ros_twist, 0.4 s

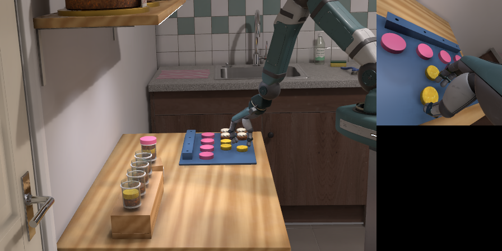R 254 -467 44, 0 0 -100, 35 -94 0, 49, tips 15 15 124, 21 78 125, 4 79 125. Base. Camera 1238 1236 643, -40 -88 -26, -91 42 -3

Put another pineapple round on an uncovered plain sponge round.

twist: {linear: {x: 0.000, y: 0.000, z: -0.024}, angular: {x: 0.00, y: 0.00, z: 0.00}}
gripper: {position: 0.049}
thumb: {thumb_x: 0.000, thumb_y: 0.000, thumb_z: 0.000}
index: {index_x: 0.000, index_y: 0.000, index_z: 0.000}
middle: {middle_x: 0.000, middle_y: 0.000, middle_z: 0.000}
cmd_vel: {linear: {x: 0.000, y: 0.000}, angular: {z: 0.000}}
